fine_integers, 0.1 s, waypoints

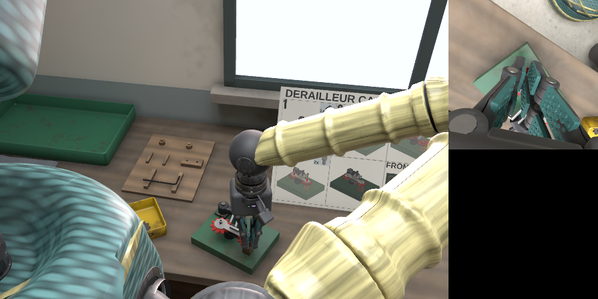R 524 -193 98, 0 0 -100, -22 98 0, 6. Camera -182 -251 897, 77 12 -62, 15 -99 -1
52363,-19307,9821,3404,-31210,53,649

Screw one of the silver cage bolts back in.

52276,-18709,9821,-3156,-31227,38,23
